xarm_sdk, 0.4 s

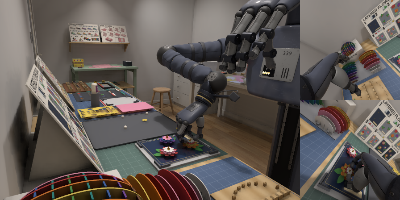R 475 -42 29, 0 0 -100, 100 -4 0, 13, tips 18 27 107, 18 65 108, 7 44 67, -10 41 59, -21 41 54. L 563 206 315, 0 0 -100, -100 0 0, 96, tips 15 12 123, 21 -106 124, 4 -106 125, -13 -107 122, -28 -104 102. Base. Camera 896 445 345, -46 -85 -26, -88 48 2
right.set_servo_cartesian([475.3, -42.0, 28.6, -180.0, 0.1, 88.0])
right.set_gripper_position(114)
right.move_thumb(17.5, 26.6, 106.5)
right.move_index(17.6, 65.5, 108.1)
right.move_middle(6.6, 43.6, 66.9)
right.move_ring(-9.8, 41.2, 59.4)
right.move_little(-21.4, 40.9, 53.7)
left.set_servo_cartesian([563.3, 206.2, 314.7, 180.0, 0.0, -90.0])
left.set_gripper_position(850)
left.move_thumb(15.0, 12.0, 123.1)
left.move_index(21.1, -105.7, 124.2)
left.move_middle(4.0, -106.2, 125.3)
left.move_ring(-12.6, -106.9, 121.5)
left.move_little(-28.2, -104.4, 102.2)
base.move(0.0, 0.0, 0.0)

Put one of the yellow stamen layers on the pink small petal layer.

right.set_servo_cartesian([476.4, -42.2, 30.5, -180.0, 0.1, 88.5])
right.set_gripper_position(154)
right.move_thumb(16.6, 24.7, 106.5)
right.move_index(16.8, 69.9, 108.0)
right.move_middle(6.6, 43.5, 73.3)
right.move_ring(-9.8, 41.1, 62.4)
right.move_little(-21.6, 39.6, 58.6)
left.set_servo_cartesian([563.2, 206.0, 314.9, 180.0, 0.0, -90.0])
